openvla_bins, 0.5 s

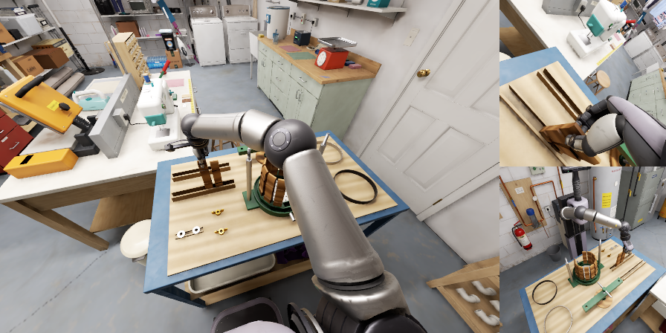R -181 -15 648, 7 83 56, -27 -52 81, 6, tips 13 20 105, 18 39 101, 4 38 100, -8 34 56. Base. Head -16 47. Camera 1500, 0 -68 -74

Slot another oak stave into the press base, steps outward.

143 132 63 113 70 110 0 128 128 128 128 128 128 128 128 128 128 128 128 128 128 128 128 128
